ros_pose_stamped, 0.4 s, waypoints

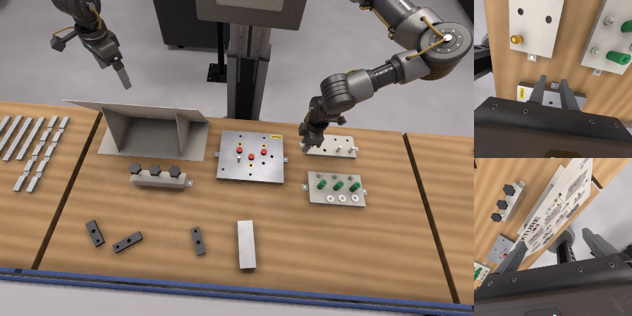R 430 -360 333, 0 0 -100, -56 -83 0, 110. L 432 267 96, 0 -1 -100, 100 6 0, 28. Base. Camera 942 57 857, -48 -4 -88, -14 99 3
right_pose: {position: {x: 0.4305, y: -0.3598, z: 0.3327}, orientation: {x: -0.955, y: 0.295, z: -0.001, w: 0.001}}
right_gripper: {position: 0.1100}
left_pose: {position: {x: 0.4325, y: 0.2666, z: 0.0955}, orientation: {x: 0.684, y: 0.729, z: 0.000, w: 0.003}}
left_gripper: {position: 0.0277}
base: {forward: 0.0000, left: 0.0000, turn_left: 0.000}

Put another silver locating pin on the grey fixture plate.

right_pose: {position: {x: 0.4303, y: -0.3601, z: 0.3328}, orientation: {x: -0.955, y: 0.295, z: -0.001, w: 0.001}}
left_pose: {position: {x: 0.3896, y: 0.4167, z: 0.0795}, orientation: {x: 0.684, y: 0.730, z: -0.001, w: 0.003}}
base: {forward: -0.0001, left: 0.0000, turn_left: 0.000}
